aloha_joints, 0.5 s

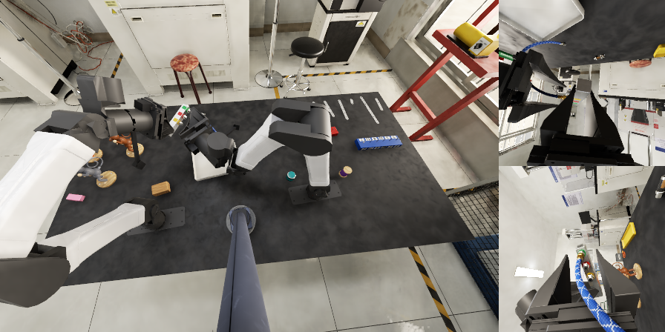R joints 70 22 130 -73 127 -98, 345 94 198, 83 54 14, 14 4 -99, 48. L joints 18 -36 126 41 76 -17, 303 189 190, 62 -46 -63, 64 77 6, 21. Camera -98 -11 625, 45 -8 -89, -18 -98 0
[0.319, -0.627, 2.193, 0.717, 1.323, -0.291, 0.29, 1.230, 0.391, 2.271, -1.268, 2.215, -1.718, 0.64]

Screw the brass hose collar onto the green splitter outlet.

[0.319, -0.627, 2.193, 0.717, 1.323, -0.291, 0.15, 1.230, 0.449, 2.276, -1.387, 2.207, -1.864, 0.64]
